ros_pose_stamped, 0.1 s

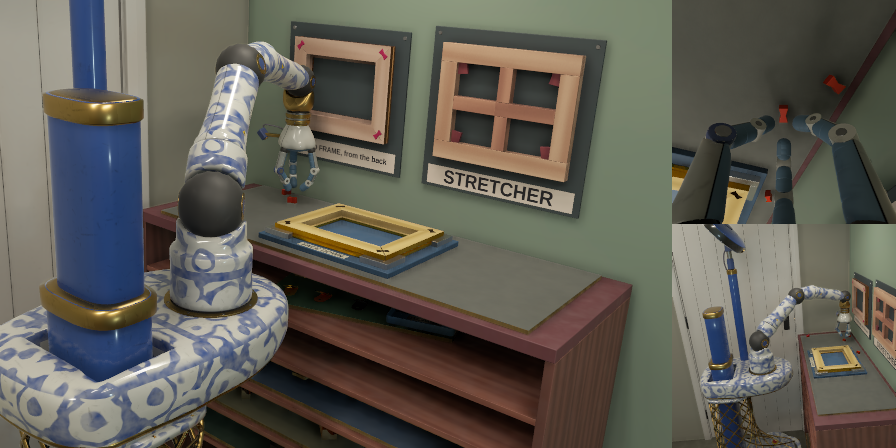R 589 267 56, 0 0 -100, 98 -19 0, 25, tips 0 -21 146, 18 10 147, -18 10 147. Base. Camera -775 -881 519, 77 57 -30, 61 -79 6
pose: {position: {x: 0.5895, y: 0.2669, z: 0.0562}, orientation: {x: -0.770, y: -0.637, z: -0.001, w: 0.000}}
gripper: {position: 0.0249}
thumb: {thumb_x: 0.0000, thumb_y: -0.0207, thumb_z: 0.1464}
index: {index_x: 0.0178, index_y: 0.0100, index_z: 0.1467}
middle: {middle_x: -0.0175, middle_y: 0.0100, middle_z: 0.1468}
base: {forward: 0.0000, left: 0.0000, turn_left: 0.000}

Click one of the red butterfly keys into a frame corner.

pose: {position: {x: 0.5896, y: 0.2670, z: 0.0529}, orientation: {x: -0.770, y: -0.637, z: -0.001, w: 0.000}}
gripper: {position: 0.0253}
thumb: {thumb_x: 0.0000, thumb_y: -0.0210, thumb_z: 0.1465}
index: {index_x: 0.0182, index_y: 0.0101, index_z: 0.1468}
middle: {middle_x: -0.0179, middle_y: 0.0102, middle_z: 0.1470}
base: {forward: -0.0001, left: -0.0002, turn_left: 0.000}
